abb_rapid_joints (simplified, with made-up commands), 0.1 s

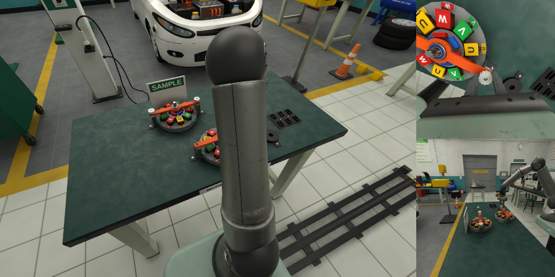R joints 5 29 -35 106 21 51 96, 453 -264 106, 0 0 -100, 55 -83 0, 30. Torso joints 502. Camera 4 118 671, 60 -26 -76, -40 -91 0
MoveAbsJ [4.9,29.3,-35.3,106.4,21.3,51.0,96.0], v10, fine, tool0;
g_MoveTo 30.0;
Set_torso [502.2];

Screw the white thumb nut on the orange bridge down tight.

MoveAbsJ [1.1,30.6,-40.5,106.4,24.8,52.1,114.7], v300, fine, tool0;
g_MoveTo 1.0;
